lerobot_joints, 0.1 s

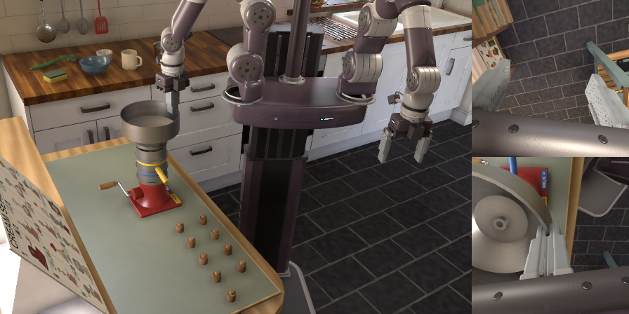R joints 91 -10 31 131 0 28 -127, 57 -409 334, 0 0 -100, -59 81 0, 3. L joints 2 13 15 111 0 41 -1, 404 197 363, 0 0 -100, 0 100 0, 94. Torso joints 926. Base. Camera 1413 -424 1012, -83 14 -53, 13 99 6
{"right_j1.pos": 91.2, "right_j2.pos": -9.7, "right_j3.pos": 31.0, "right_j4.pos": 131.1, "right_j5.pos": 0.2, "right_j6.pos": 27.6, "right_j7.pos": -127.5, "right_grip.pos": 3, "left_j1.pos": 1.5, "left_j2.pos": 12.8, "left_j3.pos": 15.1, "left_j4.pos": 111.1, "left_j5.pos": 0.0, "left_j6.pos": 41.0, "left_j7.pos": -1.5, "left_grip.pos": 100, "t1.pos": 926.1, "forward.pos": 0.0, "left.pos": 0.0, "turn_left.pos": 0.0}

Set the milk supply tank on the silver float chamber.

{"right_j1.pos": 91.4, "right_j2.pos": -9.7, "right_j3.pos": 32.1, "right_j4.pos": 131.8, "right_j5.pos": 0.9, "right_j6.pos": 25.1, "right_j7.pos": -128.3, "right_grip.pos": 0, "left_j1.pos": 1.5, "left_j2.pos": 12.8, "left_j3.pos": 15.1, "left_j4.pos": 111.1, "left_j5.pos": 0.0, "left_j6.pos": 41.0, "left_j7.pos": -1.5, "left_grip.pos": 100, "t1.pos": 926.2, "forward.pos": 0.0, "left.pos": 0.0, "turn_left.pos": 0.0}
